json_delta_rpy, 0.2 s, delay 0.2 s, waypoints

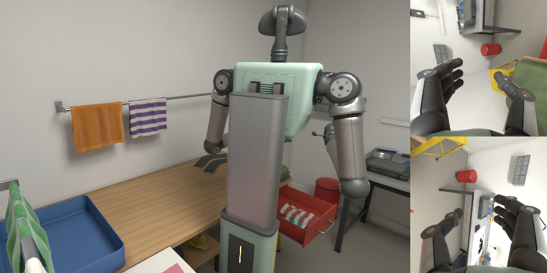R 550 -156 1109, 85 13 -51, 50 7 86, 59, tips 0 -39 145, 23 38 146, 0 37 146, -23 38 146. L 563 62 1110, 82 -28 -50, -47 17 -86, 59, tips 0 39 145, 23 -38 147, 0 -38 146, -23 -37 147. Base. Camera -922 -366 1550, 77 56 -30, 59 -81 1

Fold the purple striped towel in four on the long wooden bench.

{"right": {"position": {"x": 0.2, "y": 0.5, "z": 0.9}, "rotation": {"roll": 0.0, "pitch": -0.1, "yaw": -0.2}, "thumb": {"thumb_x": 0.0, "thumb_y": 0.1, "thumb_z": 0.1}, "index": {"index_x": 0.0, "index_y": 0.3, "index_z": 0.0}, "middle": {"middle_x": 0.0, "middle_y": -0.7, "middle_z": 0.1}, "ring": {"ring_x": 0.0, "ring_y": 0.3, "ring_z": 0.0}}, "left": {"position": {"x": -0.4, "y": 1.1, "z": -0.8}, "rotation": {"roll": -0.4, "pitch": 0.1, "yaw": -0.4}, "thumb": {"thumb_x": 0.0, "thumb_y": 0.4, "thumb_z": 0.0}, "index": {"index_x": 0.0, "index_y": 0.1, "index_z": 0.1}, "middle": {"middle_x": 0.0, "middle_y": 0.1, "middle_z": 0.1}, "ring": {"ring_x": 0.0, "ring_y": -0.4, "ring_z": 0.0}}, "base": {"forward": 2.1, "left": 1.8, "turn_left": 3.1}}
